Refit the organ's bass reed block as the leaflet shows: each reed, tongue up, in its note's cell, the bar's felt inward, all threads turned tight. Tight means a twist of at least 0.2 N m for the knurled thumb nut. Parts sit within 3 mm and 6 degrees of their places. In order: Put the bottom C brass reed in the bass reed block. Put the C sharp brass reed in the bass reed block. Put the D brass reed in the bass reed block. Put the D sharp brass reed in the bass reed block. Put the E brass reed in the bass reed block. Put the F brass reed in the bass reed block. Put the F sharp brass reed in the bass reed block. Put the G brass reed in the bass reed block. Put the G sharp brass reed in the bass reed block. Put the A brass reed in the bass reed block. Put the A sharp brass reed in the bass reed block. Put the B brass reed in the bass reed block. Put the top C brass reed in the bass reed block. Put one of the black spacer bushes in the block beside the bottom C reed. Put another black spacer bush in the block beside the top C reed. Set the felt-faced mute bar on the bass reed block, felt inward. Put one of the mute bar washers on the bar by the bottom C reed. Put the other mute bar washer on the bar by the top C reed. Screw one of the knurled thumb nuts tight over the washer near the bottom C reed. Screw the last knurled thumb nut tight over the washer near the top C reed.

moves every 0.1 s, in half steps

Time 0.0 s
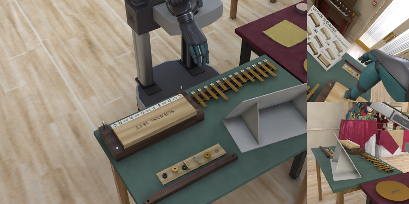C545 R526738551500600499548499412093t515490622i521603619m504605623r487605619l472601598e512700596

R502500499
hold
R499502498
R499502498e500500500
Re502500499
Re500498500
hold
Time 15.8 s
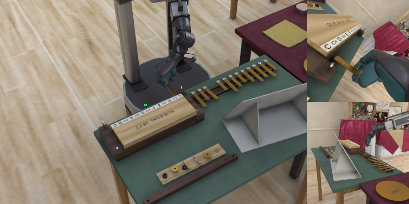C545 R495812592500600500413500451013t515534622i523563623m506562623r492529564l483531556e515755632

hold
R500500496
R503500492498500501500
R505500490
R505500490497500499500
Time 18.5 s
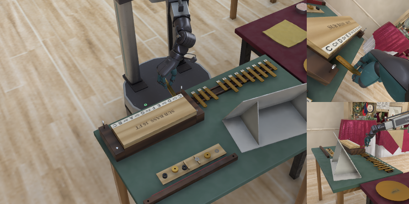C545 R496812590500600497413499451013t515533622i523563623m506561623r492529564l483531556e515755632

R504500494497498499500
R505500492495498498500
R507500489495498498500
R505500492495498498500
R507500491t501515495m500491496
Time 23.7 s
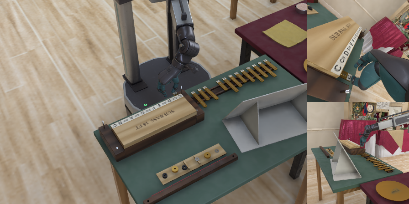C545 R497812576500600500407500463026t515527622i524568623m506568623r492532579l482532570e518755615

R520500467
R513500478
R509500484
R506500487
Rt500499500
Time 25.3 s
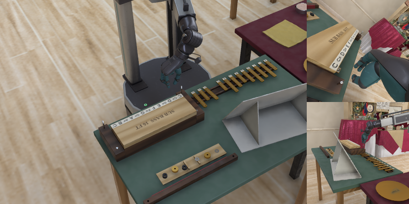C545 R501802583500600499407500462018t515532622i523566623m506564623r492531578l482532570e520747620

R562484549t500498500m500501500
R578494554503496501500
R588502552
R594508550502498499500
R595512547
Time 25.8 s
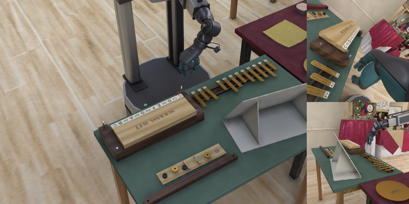C545 R524801597500600499408499460020t515530622i523565623m507565623r492532578l482532570e537746633

R597514547502496499500
R596516545
R596516545
R596516545501498497500
R596516545501496497500
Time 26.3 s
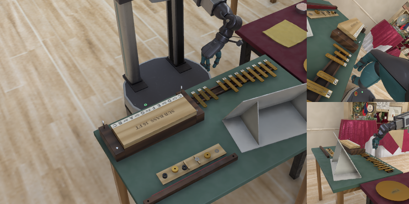C545 R550805610500600499409499458020t515530622i523565623m507565623r492532578l482532570e558749645

R596516545502496499500
R596516545502496499500
R596516545
R596514545502498499500
R596516545502496499500
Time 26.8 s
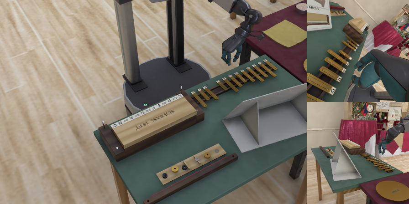C545 R576809623499600499411499455020t515530622i523565623m507565623r492532578l482532570e580752655

R596516545
R596516545501498497500
R596516545501496497500
R591514542
R583512537502498499500
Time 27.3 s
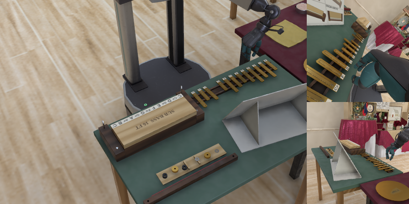C545 R602812636500600499412499453020t515530622i523565623m507565623r492532578l482532570e602756665

R565510529
R544508520
R525504510
R510502503
R502502499
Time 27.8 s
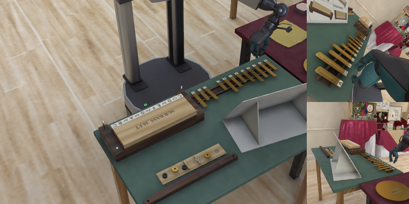C545 R610814640500600500412500452020t515530622i523565623m507565623r492532578l482532570e612757669

hold
R499500498
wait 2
R505504490
R509512477
R514520465
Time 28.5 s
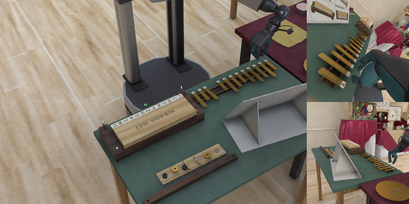C545 R612816637500600500412500452020t515530622i523565623m507565623r492532578l482532570e613759667

R519524454
R520526452
R518526457
R510526470
R505524485
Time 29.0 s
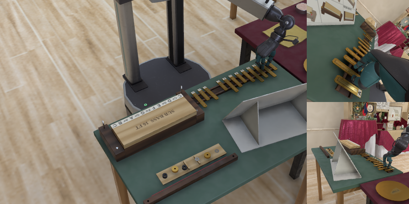C545 R616823627500600500412500452020t515530622i523565623m507565623r492532578l482532570e619765657

R500520494
R499514498
R497508499
hold
hold
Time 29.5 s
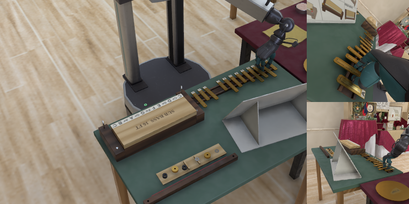C545 R616826627500600500412500452020t515530622i523565623m507565623r492532578l482532570e619768656

hold
Rt500503500i500495499m500497500
Rt500505500i500493499m500496500
Rm500495500
Rt500501500i500501500m500499500
Rt501507498i500499500m500498499r500499498l500500499
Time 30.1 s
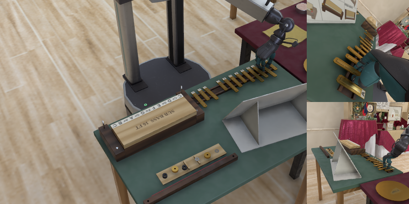C545 R616825627500600500412500452016t515531622i524562623m507563623r492532578l482532570e619768656

Rt502513495i499496499m499495497r500499496l501499497
Rt502516494i499494499m499493497l502499496
Rt501514495i499493498r500499496l502500496
R499490498t501514495i499491498m500492497r500499496l502500496
R499476498r500499496l501499496
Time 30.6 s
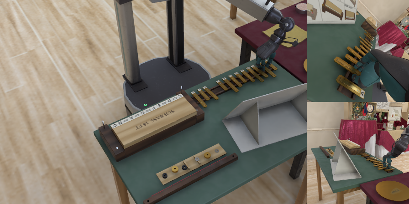C545 R616824627500600500412500452013t515533622i524561623m506562623r492530573l484531564e619767656

R499464498r500499496l501499496
R497460497r500499496l501499496
R490462495i499493498r500499496
R477470491r500499496l500500498
R458474486r500499496
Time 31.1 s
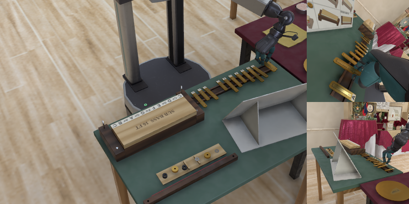C545 R613815625500600500412500452013t515533622i524561622m507562622r492528568l484530559e616759656

R441474480
R422472474r500500497l500501499
R410474470
R402476467
R399476466r499500497l501501500
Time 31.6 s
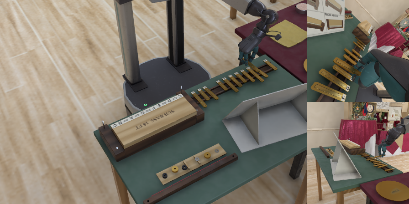C545 R590808618500600500412500452013t515533622i524561622m507562622r492528565l483531557e596753651

R400478467
R398480468
R397480466
R399480466
R399482466500500500500
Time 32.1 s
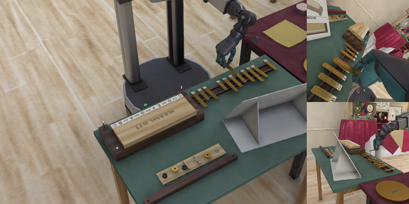C545 R562802609500600500412501452013t515533622i524561622m507562622r492528564l483531557e572747646

R399482466
R399480466
R399480466
R398482468
R398484468
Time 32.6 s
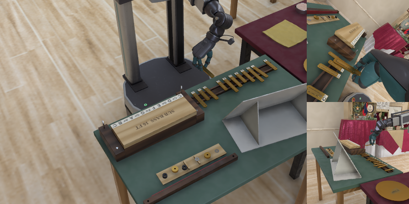C545 R534797601501600500412501452013t515533622i524561622m507562622r492528564l483531557e548743640

R399484470
R399486470
R400494474
R403506477501498502500
R407518482
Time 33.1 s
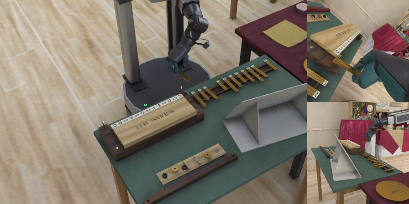C545 R507796594501600501413501451013t515533622i524561622m507562622r492528564l483531557e526741634

R413532486
R426542490498500501500
R439548491
R456544487
R474538482t502515494i498493498r500501498
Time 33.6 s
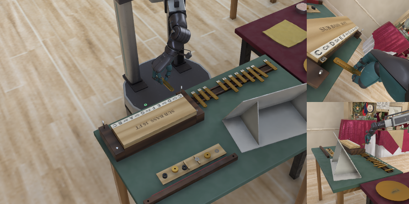C545 R490807591501600500413501451013t515533622i524561622m507562622r492528564l483531557e510749632

R490530480
R503522480
R507514480
R508510482
R508508486
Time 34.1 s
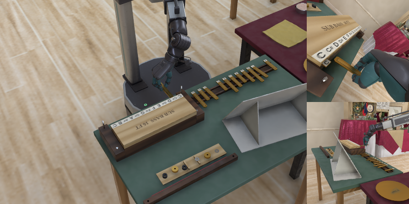C545 R490812586500600500413500451013t515533621i523561623m507562623r492529564l483531556e510754627

hold
hold
R502500499
hold
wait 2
R499500498498500501500
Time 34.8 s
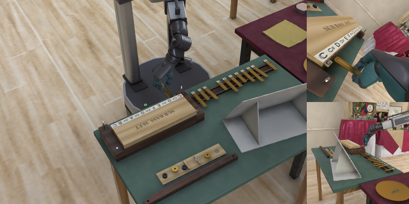C545 R491812586500600500413500451013t515533621i523561623m507562623r492529564l483531556e511755626

R500500496496502501500
R502502493496502500500
R503502490496502500500
R503500490496502501500
R505500490
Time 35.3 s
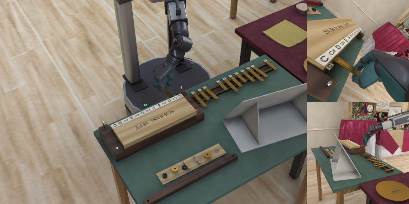C545 R491812584500600496412498453013t515533621i523561623m507562623r492529564l483531556e512756626

R505500490
R505500490
R505500490
R507500489
R507500491
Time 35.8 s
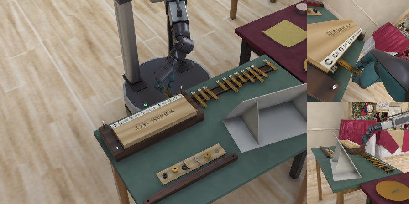C545 R493812581499600496412498453013t515533621i523561623m507562623r492529564l483531556e513756623

R507500491
R505500490
R505500490
R507500489
R507500491
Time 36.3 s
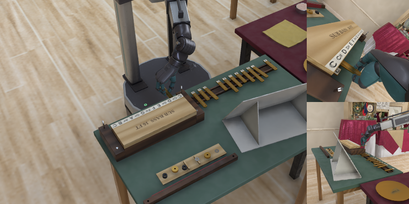C545 R494812579499600496412498453013t515533621i523561623m507562623r492529564l483531556e514756621

R507500491
R505500490t501514495l500500501
R505500490
R507500489
R505500492
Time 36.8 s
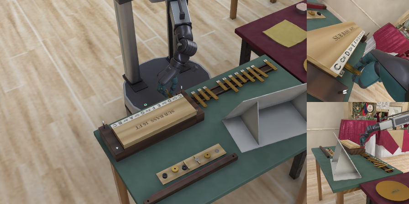C545 R496812576499600496412498453013t515533621i523561623m507562622r492529564l483531557e516756618

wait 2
Rt500511497i500494499m499494498r500500499
Rt500504499i500498499m500498499l501500500
Rt500499500i499500500m500501500r499500500l500500499
Ri499501500r499500500l499500500
Ri500501500m500501500r500500499l500500501
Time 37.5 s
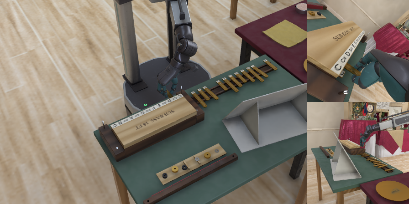C545 R496812576499600496412498453016t515531622i523562623m507563623r492529564l482531556e516756618

Rt500500499i500502500m500501500r501500500
Rt500497500i501506501m500503500l501500500
Rt500496500i500505500m500504500
Ri500502500m500503500r499500502l500500502
Rm500502500r499501507l500500504
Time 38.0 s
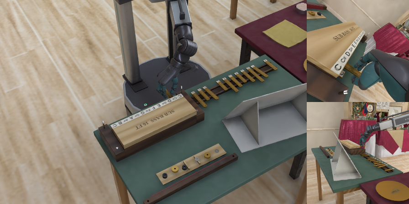C545 R496812576499600496412498453024t515528622i523568623m507567623r492529564l482531557e516756618

R500500500r499501506l500500507
R493500511i500501500r500500503l500501509
R486502525r500501503l500500507
R477502541r500501503l500500505
R471500552r500501503l500501502
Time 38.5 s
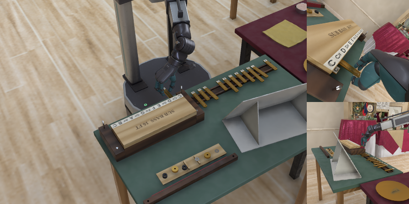C545 R493813581499600496412498453025t515527622i523568623m507568623r492530573l482531566e513756623

R466500545502504499500r499501503l501501502
R465502531504510499500r499501503l501501502
R471502509504514499500l500501503
R481502490504514500500r500500502l500501502
R494502479504510500500
